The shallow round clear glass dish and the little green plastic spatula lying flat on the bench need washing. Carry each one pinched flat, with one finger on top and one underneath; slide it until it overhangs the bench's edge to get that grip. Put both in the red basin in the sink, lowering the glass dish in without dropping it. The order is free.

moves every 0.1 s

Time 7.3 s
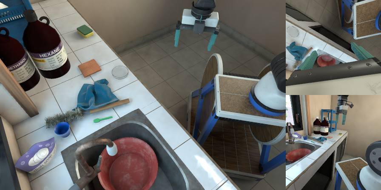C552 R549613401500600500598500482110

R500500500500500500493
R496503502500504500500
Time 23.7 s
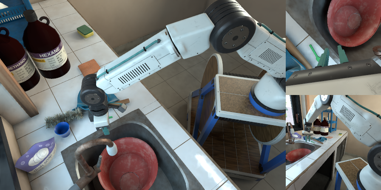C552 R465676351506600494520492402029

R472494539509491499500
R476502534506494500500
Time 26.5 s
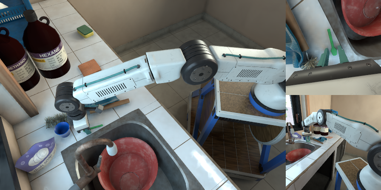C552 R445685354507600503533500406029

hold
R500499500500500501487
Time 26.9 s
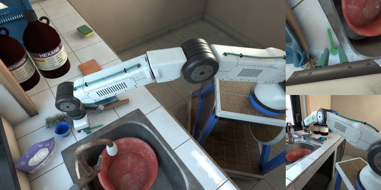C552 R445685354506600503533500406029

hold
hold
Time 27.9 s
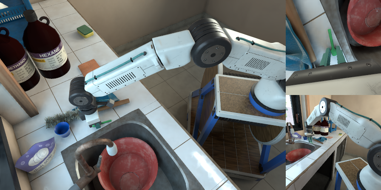C552 R456685360506600502538500408019

R536500521500495501500
R536500522500495501500
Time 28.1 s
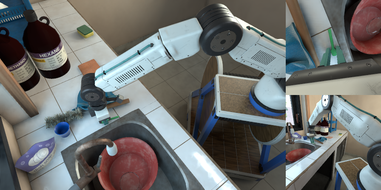C552 R464685365504600502542500409019

R536500521500495500500
R536500521500495500500
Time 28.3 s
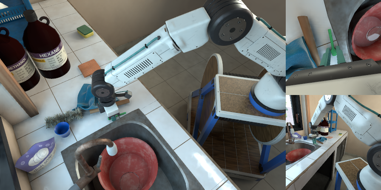C552 R472685370504600502546500411019

R536500522499494501500
R536500521499492501500
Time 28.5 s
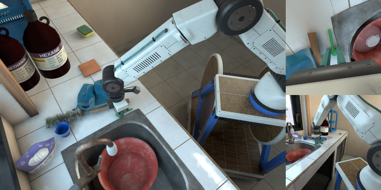C552 R480685375502600501550500414019

R536500521500491500500
R536500522500490500500
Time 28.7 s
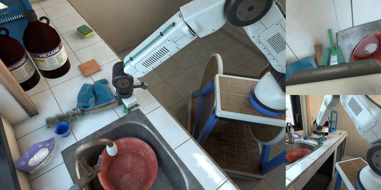C552 R488685379502600501556500417019

R535500521500489500500
R535500521500487500500
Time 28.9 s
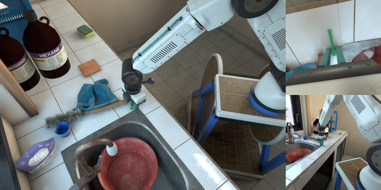C552 R496685384501600501564500423019

R533500520500485500500
R529501518499484500500
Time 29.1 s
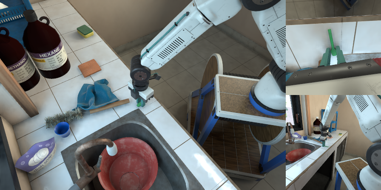C552 R503685389501600501573500431019

R526501516500483500500
R523501513500483500500
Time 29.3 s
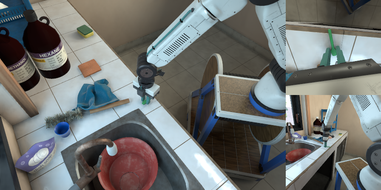C552 R508685392500600500581500442019

R521501512500484500500
R517501511500487500500
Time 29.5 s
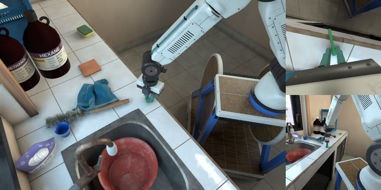C552 R512685394500600500587500452019

R513501509500491500500
R506501505
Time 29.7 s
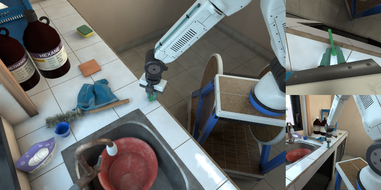C552 R515685396500600500590500456019

R502501502500499500500
hold
